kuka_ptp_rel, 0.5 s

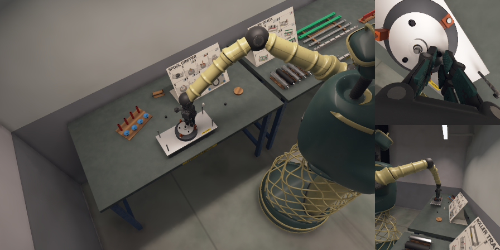R joints 118 -11 35 75 -35 -51 48, 805 178 960, 1 -1 -100, 3 -100 1, 15. Torso joints 707. Base. Camera 266 916 2289, 34 -44 -83, -88 -47 -11

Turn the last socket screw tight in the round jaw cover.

PTP_REL {A1 -3.61, A2 5.53, A3 7.32, A4 0.41, A5 -11.42, A6 -4.03, A7 -40.41}
GRIP(13.8)
